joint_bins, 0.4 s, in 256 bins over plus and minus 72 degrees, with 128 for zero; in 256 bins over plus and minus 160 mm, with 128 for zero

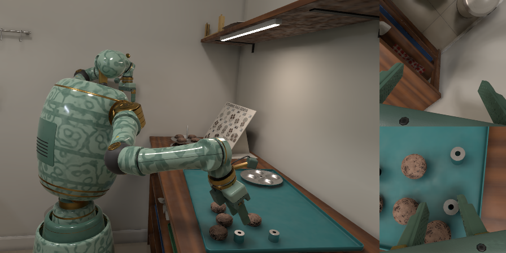R joints 127 137 -83 73 -122 103 -77, 105 -780 77, 47 -16 -87, -34 -94 -1, 42. L joints 143 57 -99 114 164 -128 105, 445 262 241, 0 0 -100, 0 100 0, 110. Torso joints 182. Base. Camera -511 -1144 450, 72 67 -19, 69 -72 6

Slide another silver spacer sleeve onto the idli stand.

132 128 126 125 126 127 125 98 128 128 128 128 128 128 128 255 128 128 128 128
